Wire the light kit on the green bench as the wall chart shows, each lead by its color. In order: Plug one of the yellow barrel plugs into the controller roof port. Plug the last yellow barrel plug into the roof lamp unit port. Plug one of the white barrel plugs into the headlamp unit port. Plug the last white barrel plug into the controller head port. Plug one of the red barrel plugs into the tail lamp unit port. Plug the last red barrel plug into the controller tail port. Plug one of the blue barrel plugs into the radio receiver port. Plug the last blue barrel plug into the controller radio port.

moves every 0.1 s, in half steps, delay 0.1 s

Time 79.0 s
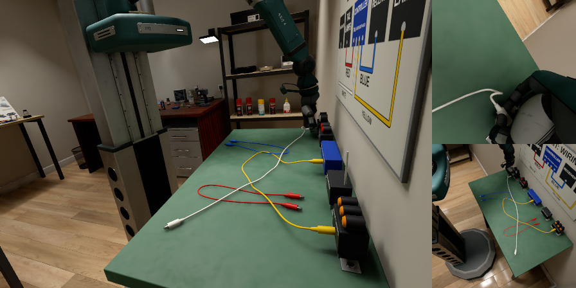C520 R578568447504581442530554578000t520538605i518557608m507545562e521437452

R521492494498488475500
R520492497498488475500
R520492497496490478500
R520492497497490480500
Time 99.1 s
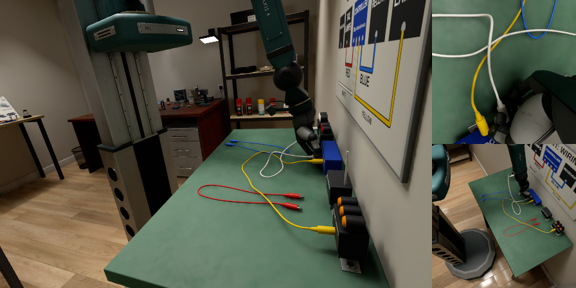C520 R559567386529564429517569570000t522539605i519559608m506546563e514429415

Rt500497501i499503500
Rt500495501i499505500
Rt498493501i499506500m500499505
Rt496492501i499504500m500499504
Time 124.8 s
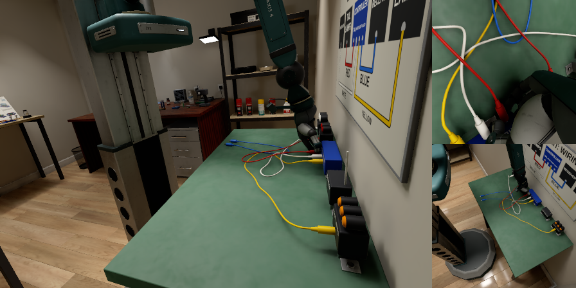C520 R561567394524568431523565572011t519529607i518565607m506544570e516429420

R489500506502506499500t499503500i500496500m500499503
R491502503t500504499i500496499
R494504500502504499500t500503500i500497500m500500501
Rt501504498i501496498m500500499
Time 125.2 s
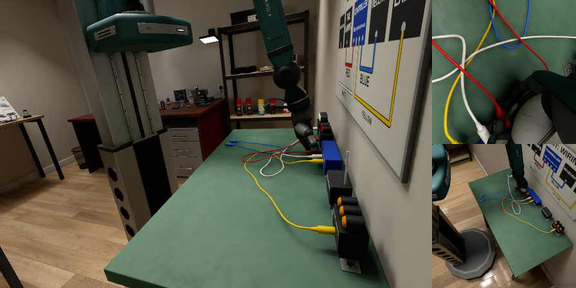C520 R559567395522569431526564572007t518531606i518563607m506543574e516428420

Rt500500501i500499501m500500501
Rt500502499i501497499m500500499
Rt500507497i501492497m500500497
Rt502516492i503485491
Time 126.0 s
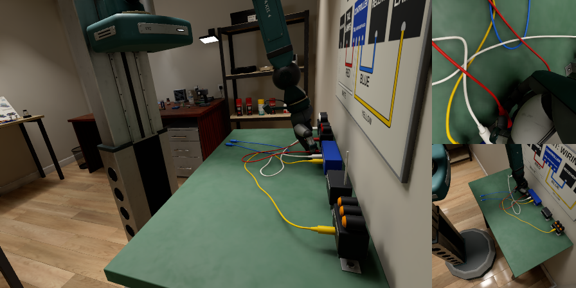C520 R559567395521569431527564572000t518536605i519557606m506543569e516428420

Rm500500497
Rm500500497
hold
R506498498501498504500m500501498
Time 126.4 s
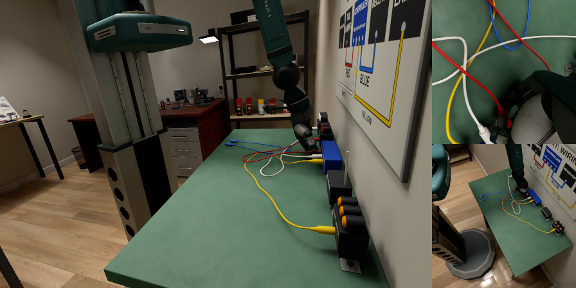C520 R558567395521569431527564572000t518536606i519557607m506543566e516428420

R511496494500496506500
R511494494
Rm500501499
R509496497500500500500
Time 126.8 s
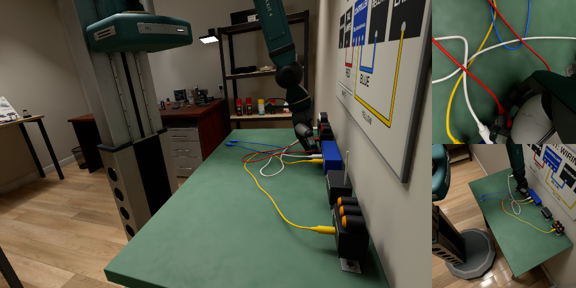C520 R559567395520570432523564573000t519537605i519557607m506544564e516428420

hold
hold
R513496493500498500500
R518496491
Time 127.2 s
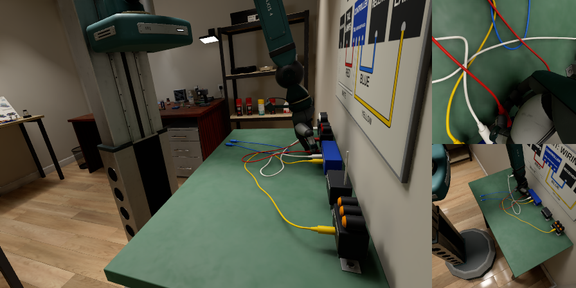C520 R559567395520570432523564573000t519537605i519557607m506545563e516428420

R522496490500498500500
R524496489
hold
hold
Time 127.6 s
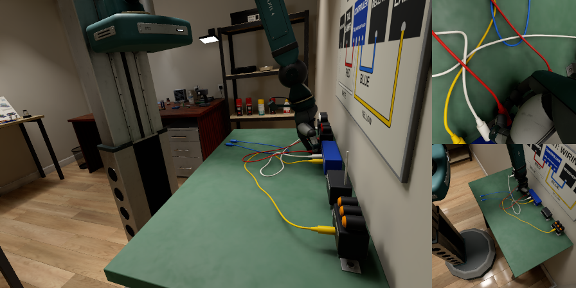C520 R560567394520571432521565573000t520537605i519557607m506545563e516429420

hold
R509498497499500498500t499508496i501491495
R502500499t500501500i500499500
R502500499t500498500i500502500
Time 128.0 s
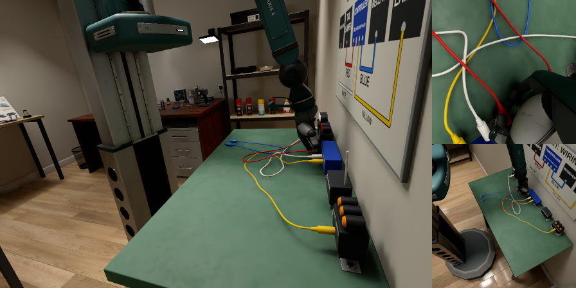C520 R560567394520570432521565573000t520537605i519557607m506545563e516429420

Rt500496502i500504500
Rt499494502i499507500m500499503
Rt498493502i499507500m500499507
Rt498496500i499504500m500498507
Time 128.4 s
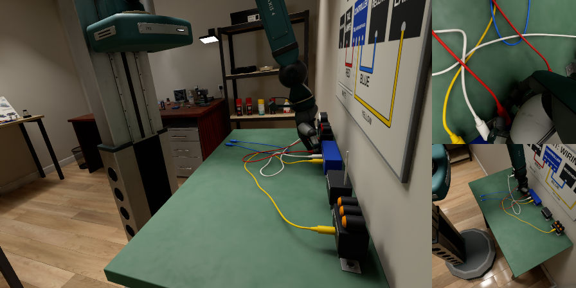C520 R561567394521570432521565573006t520532606i519561607m506545564e516429420

R498500501m500500506
R497496503m500500505
R495490510
R488478519499500498500
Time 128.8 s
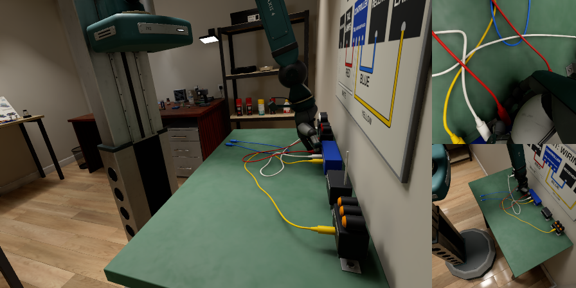C520 R560567394521570432521565573011t518528606i518566607m506543572e516428420

R477466530501502496500
R451462537505516490500
R428466541507530485500
R417480553510534481500
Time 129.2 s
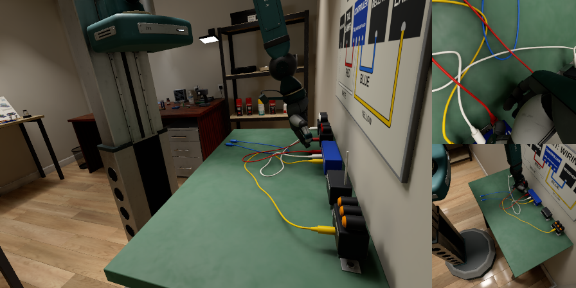C520 R555561400520570432527563573011t518528606i518566607m506543574e516420422

R417494564512532479500
R419502570513528478500
R419502570515528478500
R417500570518526479500
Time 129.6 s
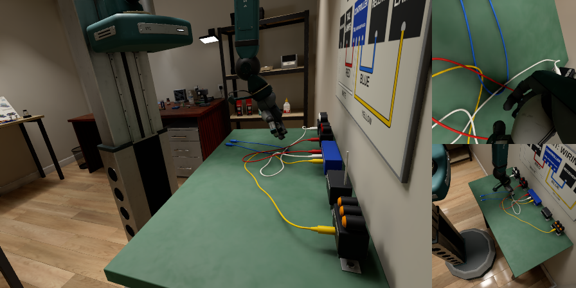C520 R537558413516573434553550568011t518528606i518566607m506543574e516415427

R415500571518524479500
R418502572520520480500
R419504571522518479500
R418512572524516479500
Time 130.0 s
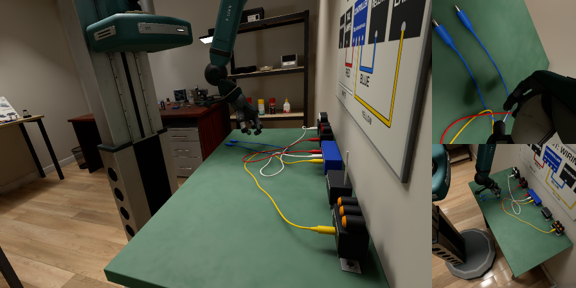C520 R519558429516580442572531562011t518528606i518566607m506543574e519421435

R419522570525512480500
R426528565524508485500
R435530555523504487500
R453526540517502489500
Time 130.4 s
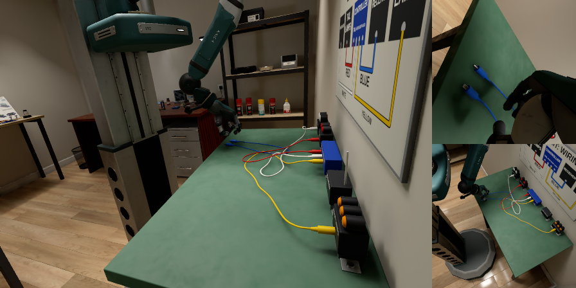C520 R502562444522586455581510558011t518528606i518566607m506543574e520439447

R471516525511500494500
R488508513
R498504505502500499500
hold
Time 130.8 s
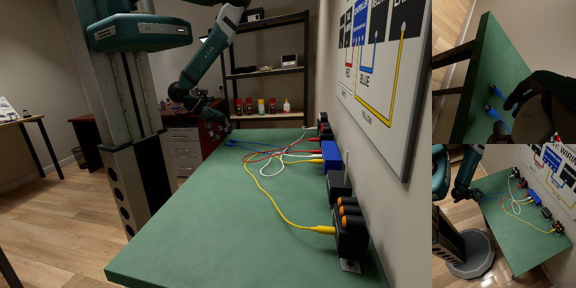C520 R495566450526589463581500558011t518528606i518566607m506543574e519450454

R498500501
R500500500
R506504500503504501500
R516508498506508504500
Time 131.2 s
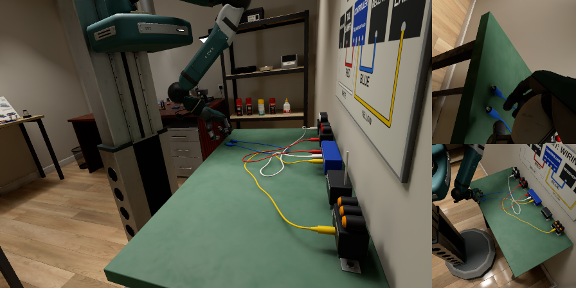C520 R495566450526589463582500558011t518528606i518566607m506543574e518451455

R527516499511516507500
R535524498516520509500
R527530499511516507500
R513530500506508504500t500502500i500499500
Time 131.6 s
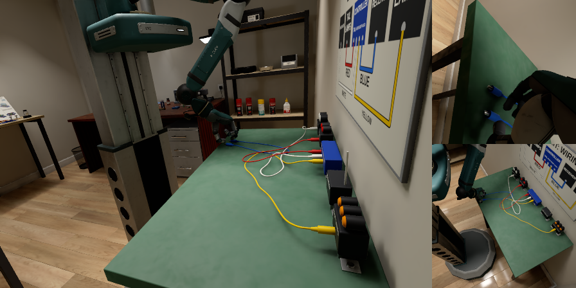C520 R501570450518593468588500548011t518528606i518566607m506543574e519448453

R504524501t500504499i501497499
R500516500t500503500i500497500
R500508500504506501500t500505498i501496498m500500499
R500504500510512503500t501508497i501492497m500500497
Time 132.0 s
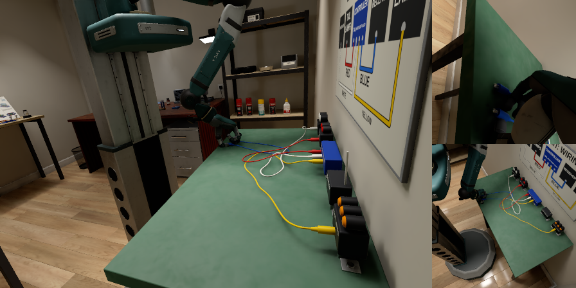C520 R502575450516594470589500545007t518531606i518563607m506543574e519450452

R502502499515520507500t501510496i501491496
R502502499522530509500t501506498i501494498m500500497
R501500497526538508500t500501501i500498501m500500497
R503500497530542506500t499498501i500500501m500500497
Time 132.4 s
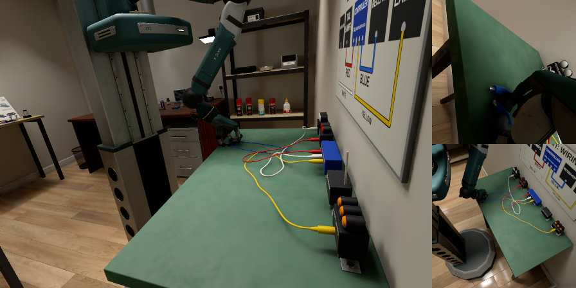C520 R502575451506598481596499528000t519537604i519559605m506543570e519449451

R505502496529544504500t499497501i500501501m500500497
R505502496530546502500i500502501m500500497
R502502495530546500500t500501500i500500501m500501499
R502502493529544498500m500500501
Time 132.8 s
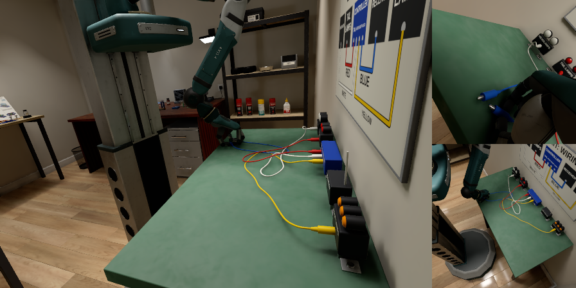C520 R502576451501600502600499495003t518534605i519560606m507544566e519448447

R502502493530544494500t500501501m500500502
R502502495531544491500t500500501i499500501m500500503
R503502497530542489500m500500503
R502504495531540487500m500500503
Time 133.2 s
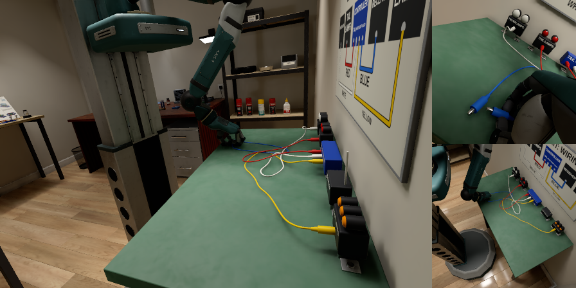C520 R503575451510597523593500463002t517534605i518560607m507544569e519451443

R502504495530538483500
R503506497527532482500i500501500m500500502
R501506497519522487500
R502504499512514492500
